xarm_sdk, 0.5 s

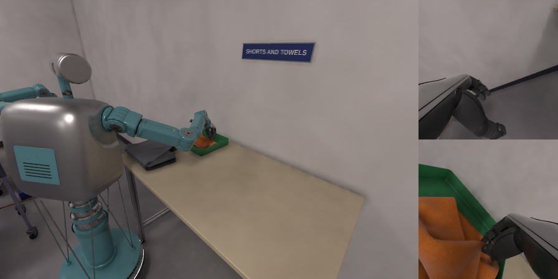R 545 -586 881, 2 -5 -100, 86 -51 4, 0, tips 14 45 122, 22 59 127, 5 49 123. L 464 403 1012, 9 -1 -100, -99 12 -9, 68, tips 15 -5 124, 21 -88 125, 4 -88 125. Base. Camera -651 -742 1438, 90 13 -42, 15 -99 2
right.set_servo_cartesian([545.1, -586.0, 881.2, 177.7, 2.0, 58.9])
right.set_gripper_position(0)
right.move_thumb(14.0, 45.0, 122.4)
right.move_index(22.3, 58.8, 126.7)
right.move_middle(4.5, 49.5, 122.7)
left.set_servo_cartesian([464.1, 402.6, 1011.9, -175.0, 0.3, -97.0])
left.set_gripper_position(599)
left.move_thumb(15.0, -5.4, 124.2)
left.move_index(21.0, -88.1, 125.1)
left.move_middle(3.8, -88.1, 124.9)
base.move(0.0, 0.0, 0.0)

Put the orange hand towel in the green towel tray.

right.set_servo_cartesian([547.5, -583.8, 879.9, 177.8, 2.1, 58.9])
right.set_gripper_position(215)
right.move_thumb(15.3, 25.4, 124.6)
right.move_index(21.0, 67.4, 125.1)
right.move_middle(4.4, 67.9, 125.4)
left.set_servo_cartesian([464.2, 402.6, 1011.9, -175.0, 0.3, -97.0])
left.set_gripper_position(595)
left.move_thumb(15.1, -5.8, 124.2)
left.move_index(21.1, -87.8, 125.1)
left.move_middle(3.8, -87.9, 124.9)
base.move(0.0, 0.1, 0.0)
